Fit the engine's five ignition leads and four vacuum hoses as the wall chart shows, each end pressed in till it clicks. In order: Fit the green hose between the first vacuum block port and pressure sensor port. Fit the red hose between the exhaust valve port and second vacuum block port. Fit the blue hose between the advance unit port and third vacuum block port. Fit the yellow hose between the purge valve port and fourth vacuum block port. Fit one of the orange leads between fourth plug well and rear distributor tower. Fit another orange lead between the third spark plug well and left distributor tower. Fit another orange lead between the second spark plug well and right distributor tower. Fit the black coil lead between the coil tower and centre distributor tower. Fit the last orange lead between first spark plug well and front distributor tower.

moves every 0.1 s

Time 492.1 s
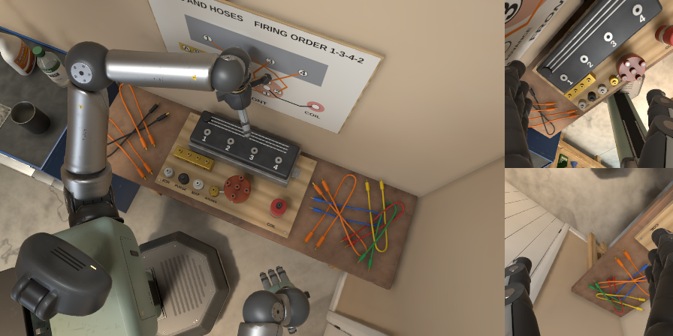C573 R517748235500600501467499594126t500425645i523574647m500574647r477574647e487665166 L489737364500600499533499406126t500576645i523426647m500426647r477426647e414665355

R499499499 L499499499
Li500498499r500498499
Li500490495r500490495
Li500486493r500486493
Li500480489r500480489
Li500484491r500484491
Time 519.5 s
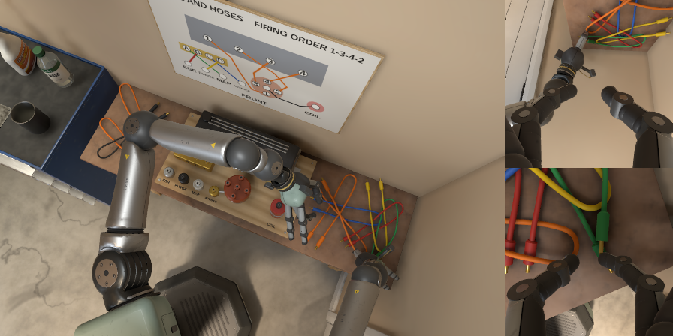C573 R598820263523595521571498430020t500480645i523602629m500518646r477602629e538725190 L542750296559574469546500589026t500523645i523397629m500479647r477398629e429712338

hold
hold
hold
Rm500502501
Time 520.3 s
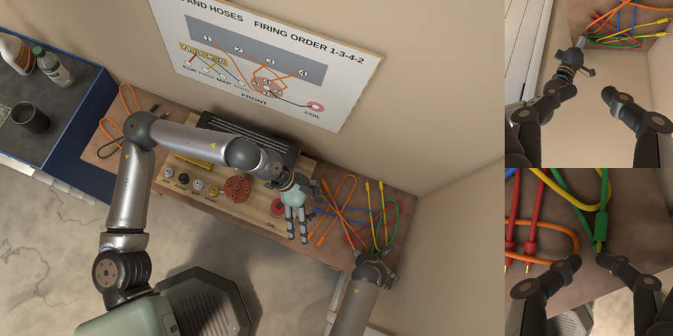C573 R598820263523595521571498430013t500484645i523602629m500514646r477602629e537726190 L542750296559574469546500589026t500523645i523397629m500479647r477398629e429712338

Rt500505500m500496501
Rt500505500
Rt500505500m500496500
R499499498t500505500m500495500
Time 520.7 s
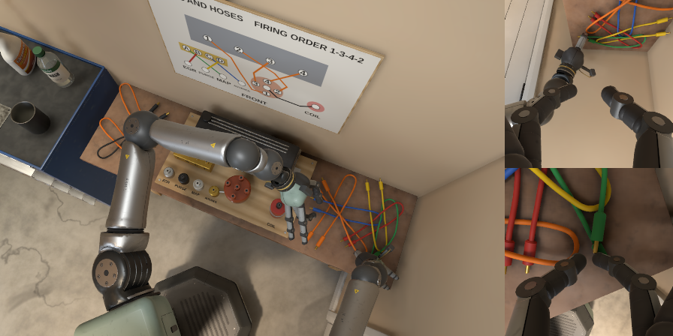C573 R598821263523595521571498430005t500489645i523602629m500511647r477602629e537726190 L542750296559574469546500589026t500523645i523397629m500479647r477398629e429712338

Rt500505500m500495500
Rt500505500m500495500
Rt500505500m500495500
Rt500501500m500498499
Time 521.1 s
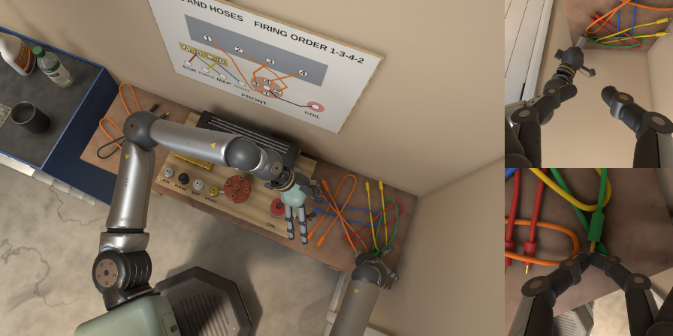C573 R598821263523595521571498430000t500493645i523602629m500508648r477602629e538726190 L542750296559574469546500589026t500523645i523397629m500479647r477398629e429712338

Rt500504498i500498502m500493497r500498502
Rt500504498i500495504m500492497r500495504
Ri500494505r500494505
Rt500503499m500494498
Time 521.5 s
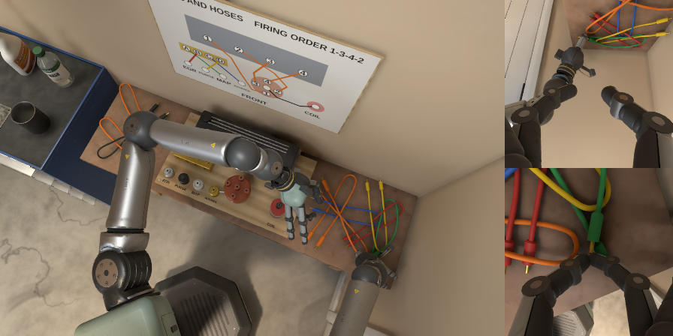C573 R598821263523595521571498430000t500493645i523598633m500507647r477598633e538726190 L542750296559574469546500589026t500523645i523397629m500479647r477398629e429712338

R499498498t500498499i500500501m500500498r500500501
R499497498t500490500i500504497m500509499r500504497
Rt500485500i500505495m500514500r500505495
Rt500487500i500504496r500504496
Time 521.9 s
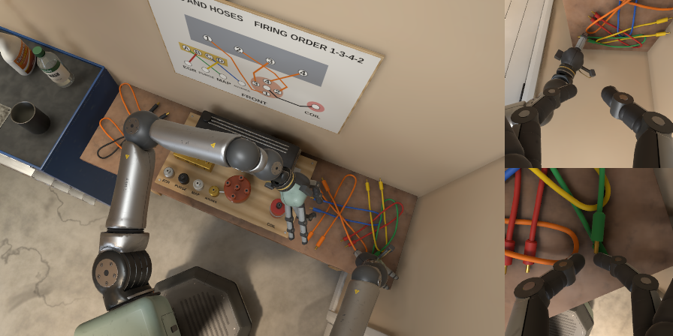C573 R598820262523595521571498430013t500484645i523600631m500515647r477600631e538725190 L542750296559574469546500589026t500523645i523397629m500479647r477398629e429712338

Rm500508500
Rt500494500m500504500
Rm500503500
R499499499t500496500
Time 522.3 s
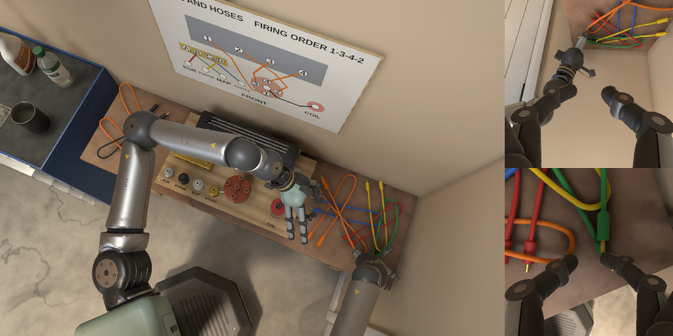C573 R598820262523595521571498430024t500478645i523602629m500520646r477602629e538725190 L542750296559574469546500589026t500523645i523397629m500479647r477398629e429712338

hold
hold
Rt500498501
R497499496
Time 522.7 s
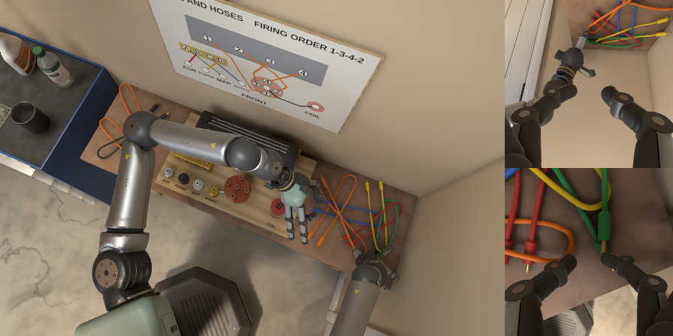C573 R598820262523595521571498430026t500477644i523602629m500521646r477602629e538725190 L542750296559574469546500589026t500523645i523397629m500479647r477398629e429712338

R492499492
R490499488
R490499486t500501500m500499500
R492499487t500502500
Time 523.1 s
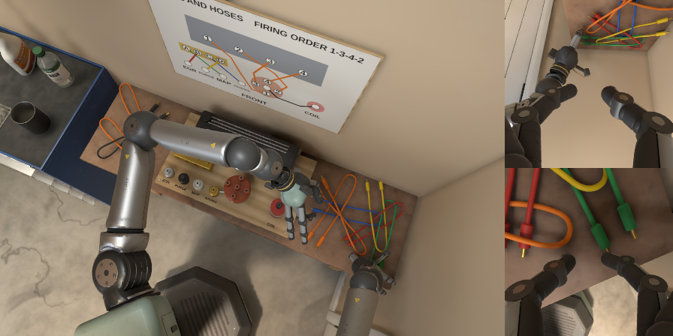C573 R594820258524595521571498430027t500476645i523602629m500521646r477602629e541722184 L542750296559574469546500589026t500523645i523397629m500479647r477398629e429712338

R495499490
R498499493
hold
hold
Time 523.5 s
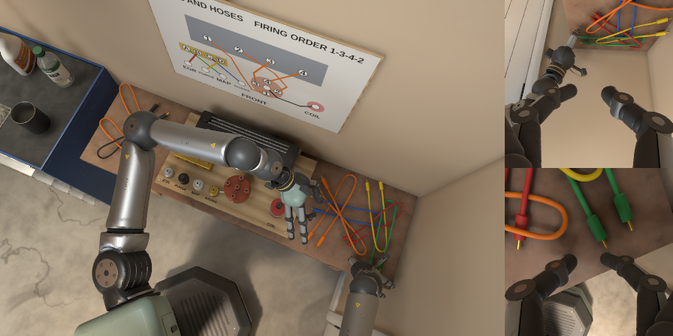C573 R593820256523595521571498430025t500478645i523602629m500520646r477602629e542721181 L542750296559574469546500589026t500523645i523397629m500479647r477398629e429712338

R498483496500503501500
R497468493502507502500
R494460489506520505500
R491461484509533509500
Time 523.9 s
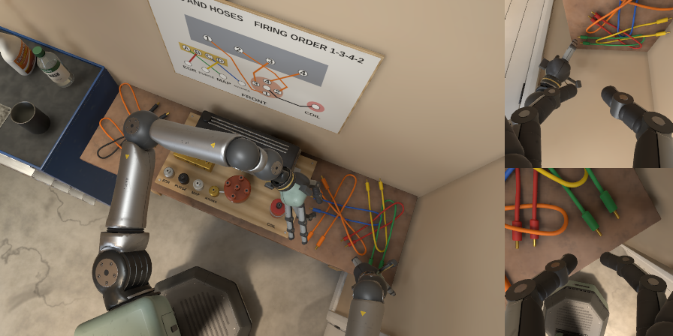C573 R592807253523595521555506416025t500478645i523602629m500520646r477602629e543714176 L542750296559574469546500589026t500523645i523397629m500479647r477398629e429712338

R491464483510539510500
R491467484510540511500
R492470486510540512500
R492471487509541512500
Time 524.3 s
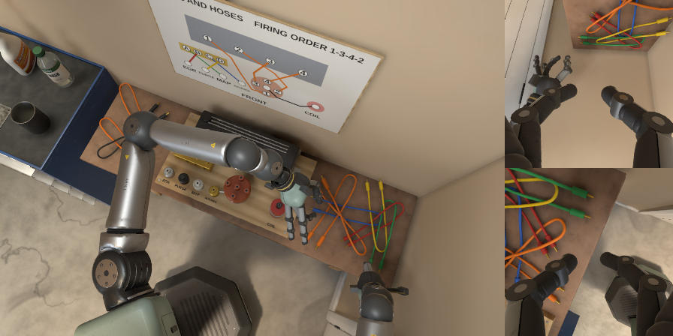C573 R588793247520595523495524403025t500478645i523602629m500520646r477602629e546710164 L542750296559574469546500589026t500523645i523397629m500479647r477398629e429712338

R492472486509541512500
R492473486509540512500
R492474486509541512500e500491487
R492474486508541512500e497483488
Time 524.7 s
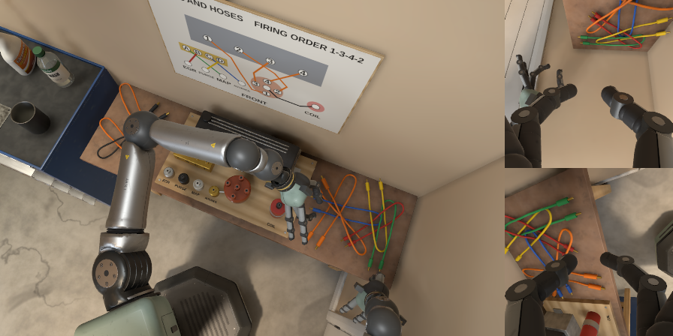C573 R585782241518595524437530428025t500478645i523602629m500520646r477602629e547708156 L542750296559574469546500589026t500523645i523397629m500479647r477398629e429712338

R492473486508541513500e495479487
R491473486508541513500e495481487
R492472485508541513500e494480486
R491470485508541513500e493479486
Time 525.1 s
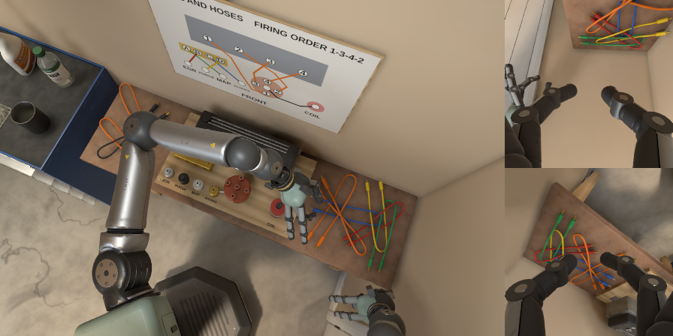C573 R581770236515595526404520482025t500478645i523602629m500520646r477602629e545699149 L542750296559574469546500589026t500523645i523397629m500479647r477398629e429712338

R491469484507541513500e491477486
R490468483506540513500e490478486
R491468483506535512500e490480487
R492471485505528510500e491483489
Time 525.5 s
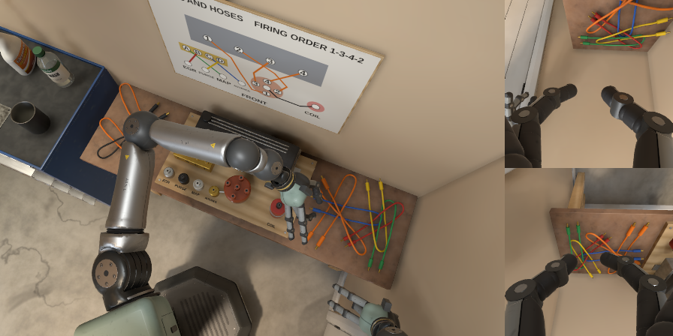C573 R577757229512595528407501537025t500478645i523602629m500520646r477602629e540689142 L542750296559574469546500589026t500523645i523397629m500479647r477398629e429712338

R494482490503517506500
hold
hold
hold
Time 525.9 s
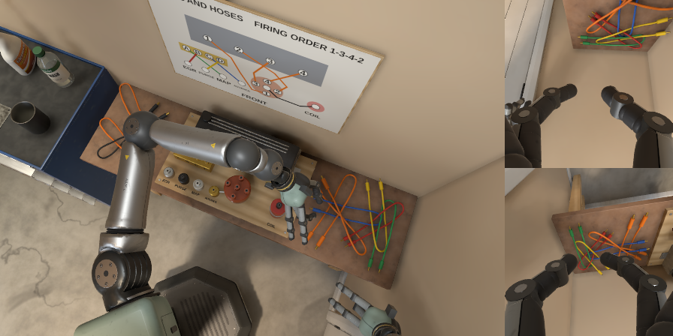C573 R576754228512595528411497546025t500478645i523602629m500520646r477602629e539687139 L542750296559574469546500589026t500523645i523397629m500479647r477398629e429712338

hold
hold
B500500505
B502501519
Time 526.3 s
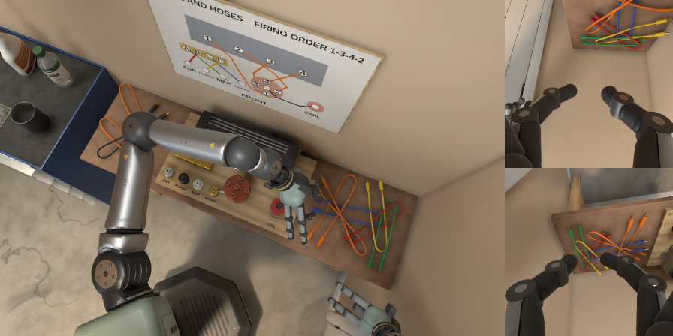C573 R576754229511595528411497545025t500478645i523602629m500520646r477602629e539687140 L541750297560574470545500589026t500523645i523397629m500479647r477398629e428712339

B504501535
B506501542
B505501537
B503501521
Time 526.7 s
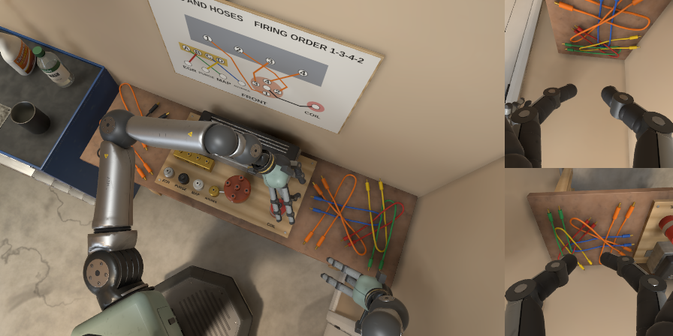C573 R573754248508595529406498535025t500478645i523602629m500520646r477602629e546687154 L530751311563574476535500594026t500523645i523397629m500479647r477398629e414712339

hold
hold
hold
hold
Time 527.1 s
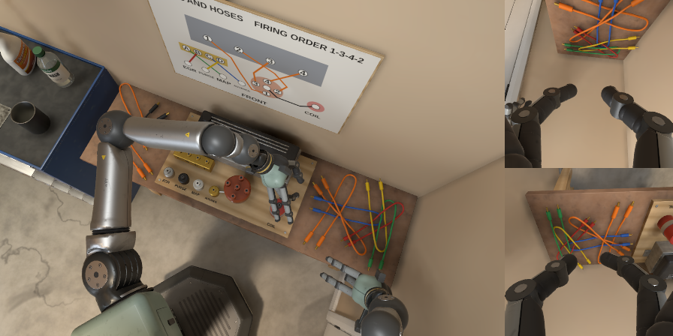C573 R573754247508595529406497534025t500478645i523602629m500520646r477602629e547687155 L530750310563574477535500594026t500523645i523397629m500479647r477398629e413712339

hold
hold
hold
hold
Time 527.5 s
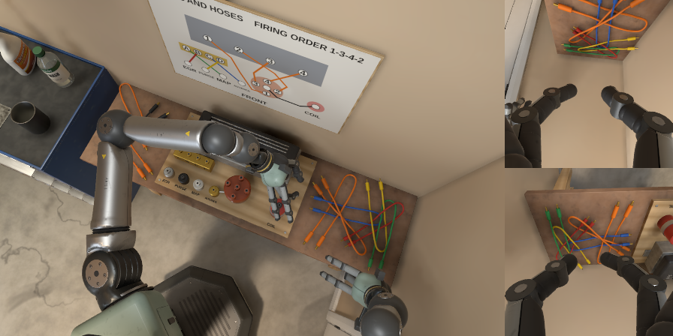C573 R573754248508595529406498534025t500478645i523602629m500520646r477602629e547687155 L530750311563574477535500594026t500523645i523397629m500479647r477398629e413712339

R509510503499500500500m500501500
R519522509
R527533514498500501500
R531537516496500502500
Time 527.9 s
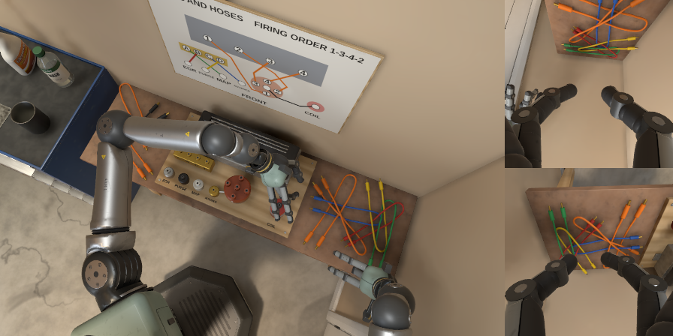C573 R582764253507596526406497534026t500478645i523602629m500521646r477602629e548691163 L530750311563574477535500594026t500523645i523397629m500479647r477398629e413712339

R533540517496500502500
R534542517496501501500
R533543516496501500500
R531545516496500501500e485537561
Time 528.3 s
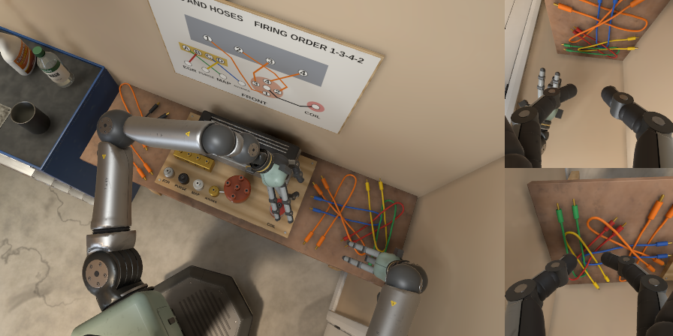C573 R597783260504598520406497535026t500478645i523602629m500521646r477602629e547702184 L530750311563574477535500594026t500523645i523397629m500479647r477398629e413712339

R526546513497500501500e482541557
R519543510e483547545
R509539505499500499500e490540528
R502533501e494529514
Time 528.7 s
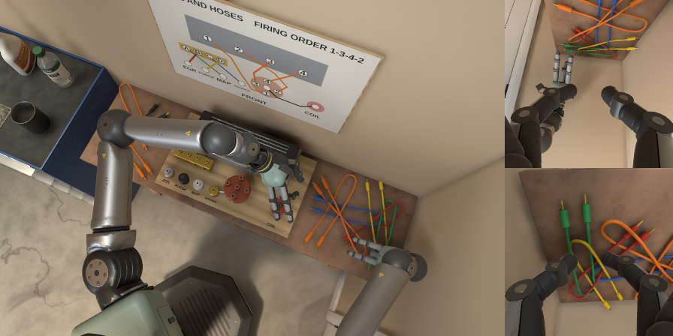C573 R604802265503599516406497535026t500478645i523602629m500521646r477602629e541719202 L530751311563574477535500594026t500523645i523397629m500479647r477398629e412712339

R499520498e497517505
Re498509503
hold
hold
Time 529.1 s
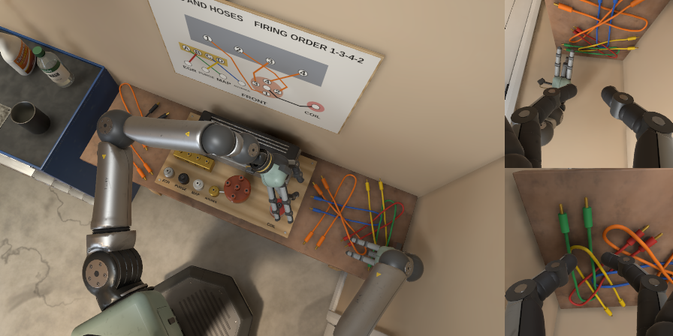C573 R604805265504599517406498535026t500478645i523602629m500521646r477602629e540723203 L530750311563574477535500594026t500523645i523397629m500479647r477398629e413712339

hold
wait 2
R497500497
hold
hold
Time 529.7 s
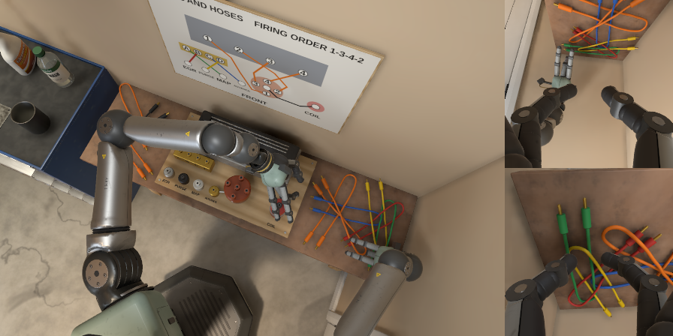C573 R603805265504599517406498535026t500478645i523602629m500521646r477602629e541723203 L530750311563574477535500594026t500523645i523397629m500479647r477398629e413712339

hold
R494509490t500502500m500499500
R490520484t500502499i500500501m500497499r500500501
R490523483t500506498i500498502m500491497r500498502
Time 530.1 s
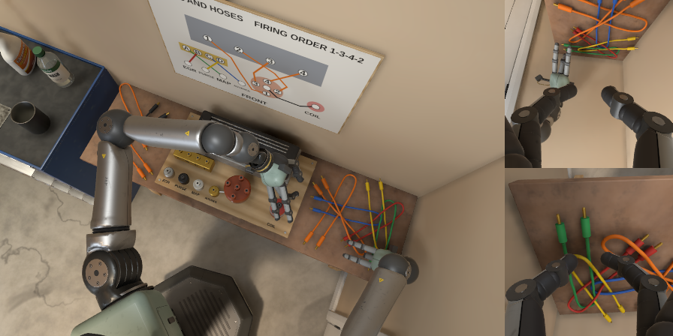C573 R602810262504599516406498535024t500479645i523603629m500520646r477603629e544722197 L530750311563574477535500594026t500523645i523397629m500479647r477398629e413712339

R492522488t500501500i500500501m500499500r500500501
R494520494t500504499i500498502m500495499r500498502
R497518497t500498501i500501499m500503502r500501499
R498514499
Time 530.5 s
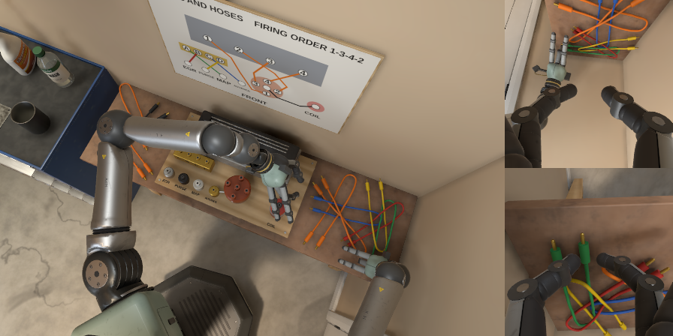C573 R600819259504599516406498535017t500482644i523602630m500516645r477602630e547726193 L530750311563574477535500594026t500523645i523397629m500479647r477398629e412712339

R498511499t500498501
R499507498
R499506498
R497504499
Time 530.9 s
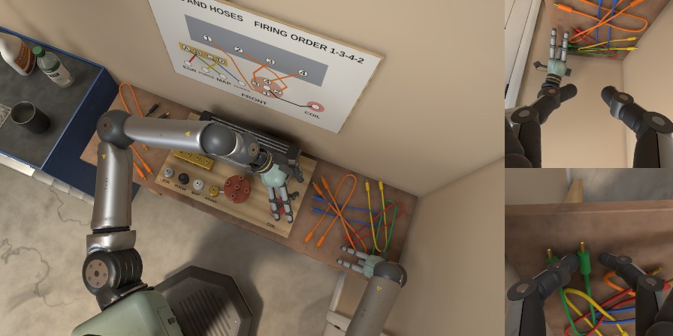C573 R600823259504599516406498535021t500480645i523603629m500518647r477603629e547729194 L530750311563574477535500594026t500523645i523397629m500479647r477398629e412712339

R494502500
R494502500
hold
hold
Rm500498500
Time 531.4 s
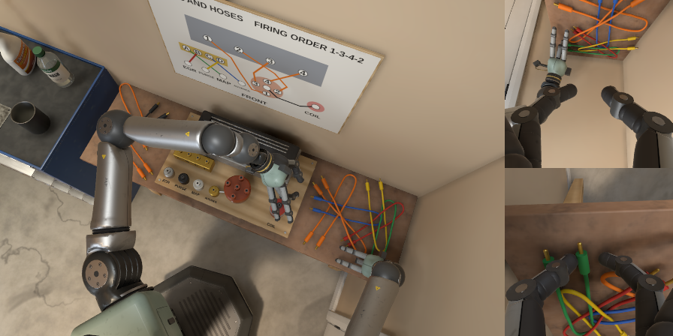C573 R599823259505599516407499535022t500478645i523603629m500518647r477603629e547728194 L530750311563574477535500594026t500523645i523397629m500479647r477398629e413712339

Rt500501500m500495500
hold
Rm500495500
Rm500495500
